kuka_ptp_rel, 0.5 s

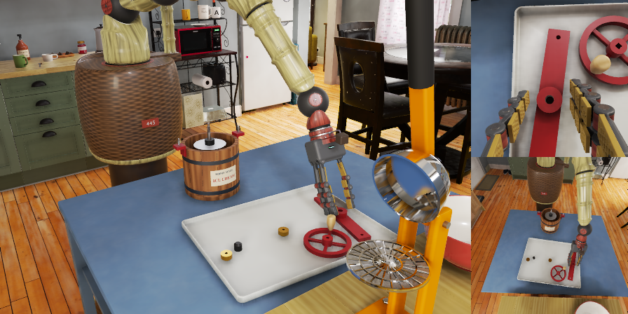R joints -22 75 1 66 -42 16 -116, 841 270 895, 46 -2 -89, -6 -100 -1, 54. Torso joints 450. Base. Camera 1517 -452 1435, -79 48 -38, 53 85 -3

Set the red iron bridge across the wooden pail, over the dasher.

PTP_REL {A1 0.04, A2 0.20, A3 -0.22, A4 -0.10, A5 0.68, A6 0.16, A7 -0.73}
GRIP(23.1)
